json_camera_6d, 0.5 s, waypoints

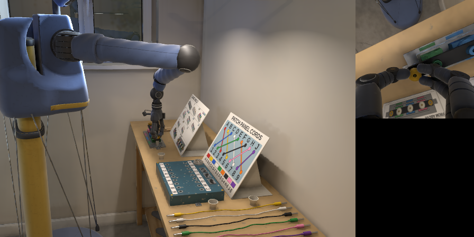R -123 113 1982, -2 96 27, 25 -26 93, 16, tips 0 -21 158, 15 14 158, -15 20 160. Base. Camera 1566, 2 -96 -27
{"arm": {"position": [-0.123, 0.113, 1.982], "rotation": [-0.969, -0.085, 0.231, 0.245, -0.256, 0.935], "gripper": 0.016, "thumb": [0.000, -0.021, 0.158], "index": [0.015, 0.014, 0.158], "middle": [-0.015, 0.020, 0.160]}, "base": [0.000, 0.000, 0.000]}

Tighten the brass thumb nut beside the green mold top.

{"arm": {"position": [-0.123, 0.113, 1.981], "rotation": [-0.978, -0.075, 0.193, 0.206, -0.258, 0.944], "gripper": 0.001, "thumb": [0.000, -0.018, 0.157], "index": [0.015, 0.015, 0.158], "middle": [-0.015, 0.018, 0.160]}, "base": [0.000, 0.000, 0.000]}
